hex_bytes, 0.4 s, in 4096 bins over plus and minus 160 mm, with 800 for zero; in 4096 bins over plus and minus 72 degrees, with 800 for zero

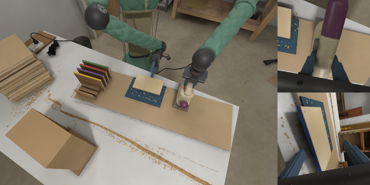R 69 809 616, -32 31 -89, -11 -95 -29, 90. L 265 679 431, 0 100 0, 94 0 -35, 34. Base. Camera 1669, -3 87 49, 100 3 0

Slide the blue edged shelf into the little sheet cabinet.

7FA8699A78008008002E8800800800800800800C72800800800
